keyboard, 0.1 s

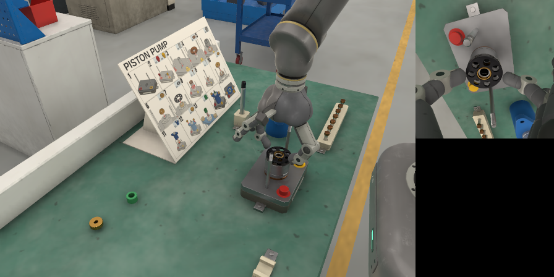R 165 503 600, 0 100 0, -69 0 73, 55, tips 0 -41 165, 30 108 170, 0 38 166, -30 110 169. Base. Camera 609, -1 61 79, 100 1 0

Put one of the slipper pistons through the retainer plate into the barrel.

> d5 r17 w4 x1 index 0 5 -3 ring 0 4 -3
